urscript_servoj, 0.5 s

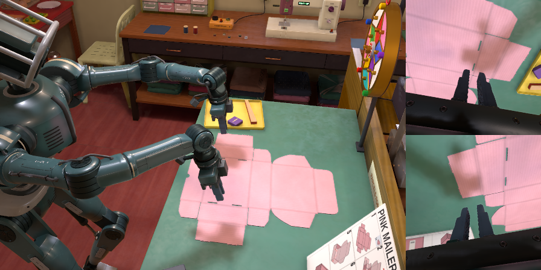R joints 101 18 -98 57 -89 79 -140, 652 -137 1026, 28 0 -96, 1 100 0, 15. L joints 89 25 -75 59 -104 94 -149, 632 202 1016, 17 1 -98, 1 100 2, 16. Torso joints 382. Base. Camera 718 -945 1848, -11 79 -60, 99 14 -1
servoj([1.7632, 0.3157, -1.7134, 0.9948, -1.5552, 1.3783, -2.4492]) # right
rq_move(219) # right
servoj([1.5610, 0.4376, -1.3106, 1.0318, -1.8187, 1.6461, -2.5954]) # left
rq_move(218) # left
set_torso([0.382])
set_base([0.000, 0.000, 0.0000])

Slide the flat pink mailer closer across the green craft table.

set_base([0.012, 0.072, -0.0408])
